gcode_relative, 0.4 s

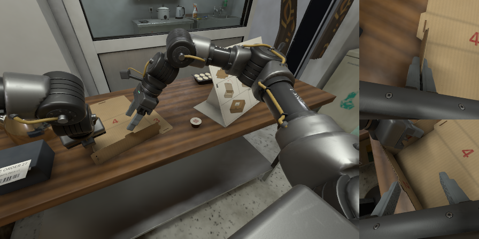R 558 -84 100, 10 62 -78, 98 -19 -2, 70. L 601 65 33, 54 9 -84, 16 -99 0, 1. Base. Head -29 40. Camera 124 -41 441, 67 -37 -65, -48 -88 0

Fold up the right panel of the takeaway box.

T1 G91 G1 X21.0 Y-26.4 Z-5.0 A2.2 B3.9 C-15.2 S70.3
T2 G91 G1 X0.0 Y0.0 Z0.0 A0.0 B0.0 C0.0 S0.4
